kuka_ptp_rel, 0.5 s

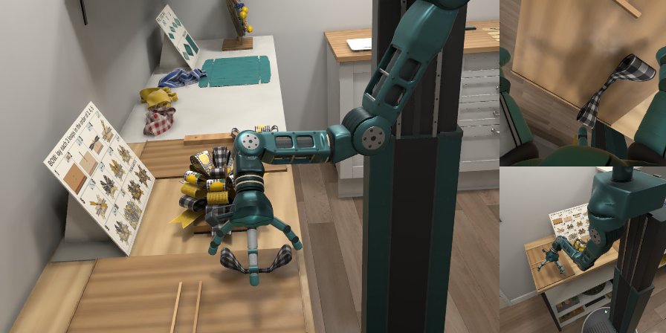R joints 77 22 75 49 -86 103, 283 -412 926, 18 1 -98, -98 -2 -18, 148, tips 0 -106 137, 94 54 138, -93 54 138. Torso joints 812. Base. Camera 1308 -349 1633, -90 -5 -42, -2 100 -7

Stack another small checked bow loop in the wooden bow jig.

PTP_REL {A1 -0.04, A2 0.20, A3 -1.51, A4 0.06, A5 0.88, A6 -0.95}
SET_thumb({thumb_x 0.0, thumb_y 3.9, thumb_z 2.4})
SET_index({index_x -7.8, index_y -4.0, index_z 5.5})
SET_middle({middle_x 7.6, middle_y -3.7, middle_z 4.6})
